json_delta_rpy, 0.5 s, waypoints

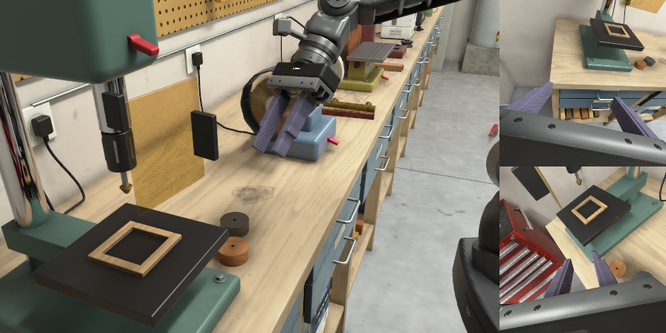R 499 -186 243, 48 52 -71, 61 -77 -15, 37. L 476 264 174, 61 -53 -59, -65 -76 2, 110. Camera 542 460 536, -1 -89 -45, -100 3 -2

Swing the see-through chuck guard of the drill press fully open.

{"right": {"position": {"x": 81.1, "y": 49.3, "z": 40.8}, "rotation": {"roll": -8.5, "pitch": -2.1, "yaw": 7.3}, "grip": 0.00}, "left": {"position": {"x": 0.5, "y": 0.1, "z": -0.2}}}
